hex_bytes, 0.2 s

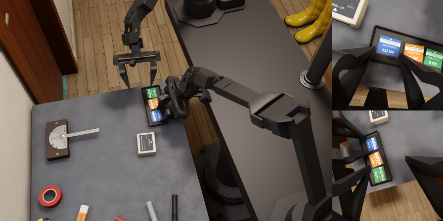R -111 909 690, 6 81 -58, -99 0 -11, 66. L -40 963 613, -52 85 -12, -21 2 98, 47. Camera 979, -2 84 54, 100 3 0

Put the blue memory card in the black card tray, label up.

8008008008008008000008167F87928147F381048F
